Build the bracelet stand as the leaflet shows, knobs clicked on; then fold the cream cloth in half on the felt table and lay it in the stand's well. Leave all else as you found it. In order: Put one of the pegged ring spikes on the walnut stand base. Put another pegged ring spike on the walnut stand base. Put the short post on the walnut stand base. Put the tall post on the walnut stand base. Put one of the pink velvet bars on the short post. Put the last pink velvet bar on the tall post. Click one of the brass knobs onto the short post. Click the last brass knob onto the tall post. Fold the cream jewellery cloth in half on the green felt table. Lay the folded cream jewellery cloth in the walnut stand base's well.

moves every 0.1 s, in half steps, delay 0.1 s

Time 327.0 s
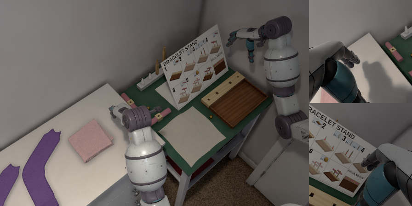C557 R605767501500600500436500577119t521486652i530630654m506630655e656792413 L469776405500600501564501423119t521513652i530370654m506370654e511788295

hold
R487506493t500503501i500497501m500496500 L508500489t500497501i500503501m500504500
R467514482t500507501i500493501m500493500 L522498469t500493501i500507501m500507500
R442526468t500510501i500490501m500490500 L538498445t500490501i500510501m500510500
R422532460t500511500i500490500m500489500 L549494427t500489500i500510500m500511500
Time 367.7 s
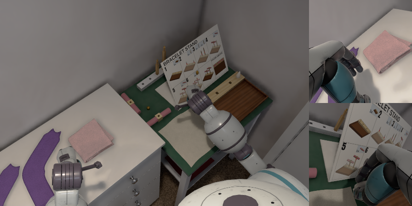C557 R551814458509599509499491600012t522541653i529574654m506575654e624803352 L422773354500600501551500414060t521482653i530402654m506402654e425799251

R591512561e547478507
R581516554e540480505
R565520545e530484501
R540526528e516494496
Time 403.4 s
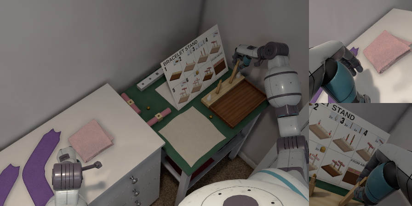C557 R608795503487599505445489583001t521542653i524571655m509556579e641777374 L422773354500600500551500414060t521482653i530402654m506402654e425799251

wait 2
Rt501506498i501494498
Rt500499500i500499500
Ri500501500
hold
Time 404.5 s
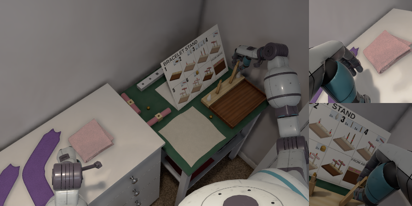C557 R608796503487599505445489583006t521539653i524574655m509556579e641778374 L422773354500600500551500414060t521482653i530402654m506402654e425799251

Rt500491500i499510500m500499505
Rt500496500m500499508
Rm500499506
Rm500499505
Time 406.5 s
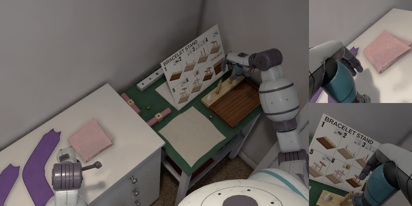C557 R587778474488599506445488583022t521529653i523587655m509554593e643787361 L422773354500600500551500414060t521482653i530402654m506402654e425799251

R491504489
hold
hold
hold
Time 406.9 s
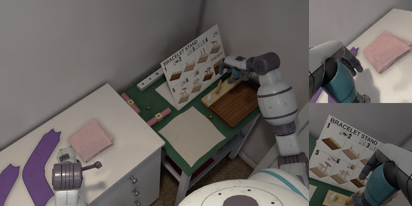C557 R585779471487599505445489583022t521529653i523587655m509554593e643788360 L422773354500600500551500414060t521482653i530402654m506402654e425799251

hold
Rt500495501i500506501m500500505
Rt500483502i500517501m499502523
Rt500470501i501532500m497527550
Rt500466499i506533498m497566554
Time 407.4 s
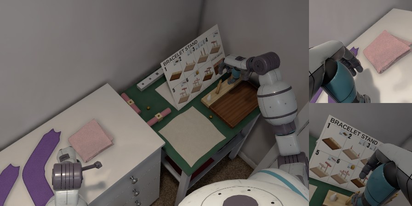C557 R585779471487599505445489583038t521519655i523599656m508554608e643788360 L422773354500600500551500414060t521482653i530402654m506402654e425799251

Rt501475497i507521498m498564535
Rt500486497i506511498m500543511
Rm501521500
hold
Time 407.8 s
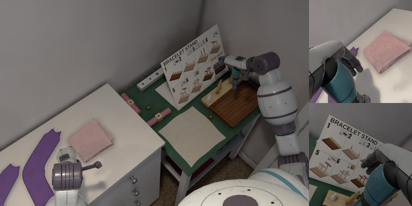C557 R585779471487599505445489583116t521488652i530628654m506621655e643788360 L422773354500600500551500414060t521482653i530402654m506402654e425799251

Ri500501500
hold
Re525486497
Re552468495
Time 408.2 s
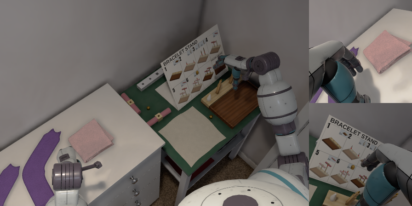C557 R585779471487599505445489583119t521486652i530628654m506630654e644787360 L422773354500600500551500414060t521482653i530402654m506402654e425799251

Re568454494
Re568448494
Re565446494
Re561444495
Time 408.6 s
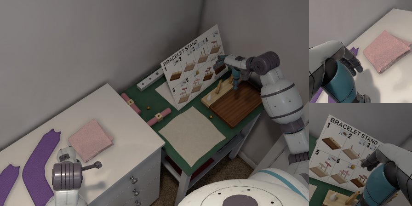C557 R585779471488599505445489583119t521486652i530628654m506630654e657777360 L422773354500600500551500414060t521482653i530402654m506402654e425799251

Re559440497
Re557436497
R500500500e554434500
Re550432501
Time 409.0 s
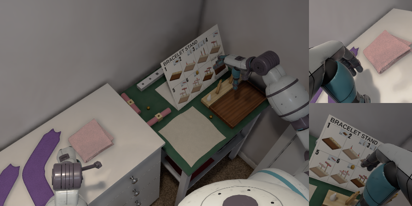C557 R585779471488599505445489583119t521486652i530628654m506630654e666767360 L422773354500600500551500414060t521482653i530402654m506402654e425799251

Re547432501
Re542428502
Re531444500
hold
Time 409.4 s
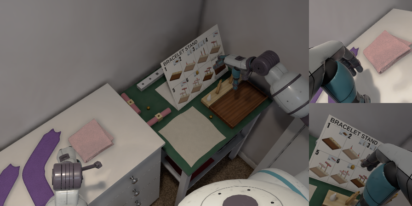C557 R585779471488599505445489583119t521486652i530628654m506630654e676753361 L422773354500600500551500414060t521482653i530402654m506402654e425799251

hold
hold
hold
R476506493501506501500i500499500m500499500
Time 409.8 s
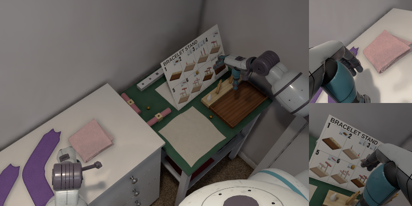C557 R585779471487599505445489583119t521486652i530628654m506630654e677750361 L422773354500600500551500414060t521482653i530402654m506402654e426799250

R449516483499516501500t500504501i500496500m500495500
R421526472497524503500t500507501i500493500m500492500
R405528468497528503500t500510501i500494499m500490500
R396534463497530503500t500510500i500495498m500490500
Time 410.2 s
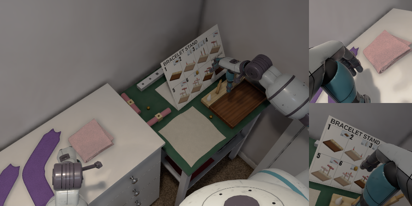C557 R577782468487599505453489588112t521490653i530621656m506625654e674754362 L422773354500600500551500414060t521482653i530402654m506402654e425798251

R394534463497532503500t500510500i500494499m500489500
R394534463496532504500t500510500i500492500m500489500
R394532463496532504500t500511500i500490500m500489500
R394532463496532501500t500511500i500490500m500489500
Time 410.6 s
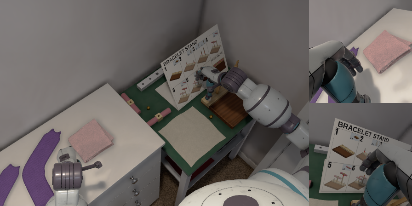C557 R553789460485599505477491597085t521505653i530611655m506610654e655773366 L422773354500600500551500414060t521482653i530402654m506402654e425798251

R391534463496534501500t500511500i500489500m500489500
R392536467496534501500t500511500i500489500m500489500
R392536470494536503500t500510500i500489500m500489500
R395536478494538503500t500509500i500494500m500495500
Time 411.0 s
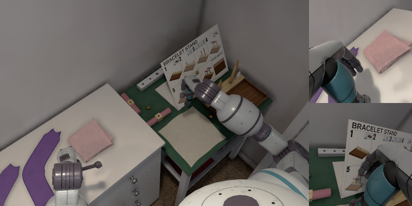C557 R534795453484599506497494600061t521516653i530599655m506598654e637784369 L422773354500600500551500414060t521482653i530402654m506402654e425798251

R398536487494538503500t500507500i500495500m500495500
R400538499496538504500t500502500i500496500e369536511
R401538509496538504500t500498500i501500500m499500500e369526511
R407540521496540504500t500502500i500497500m500499500e370518510
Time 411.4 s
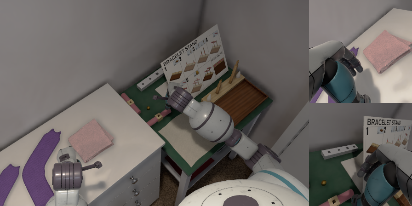C557 R511803450482598507527498596044t521525653i530590655m506590654e604796371 L422773354500600500551500414060t521482653i530402654m506402654e425799251

R414536530496540504500t500501500i500499500
R423534536496540504500t500502500m500499500
R430530537496538504500t501506499i500496499m500498499
R435528537496538507500t500501500i500501500m499500500
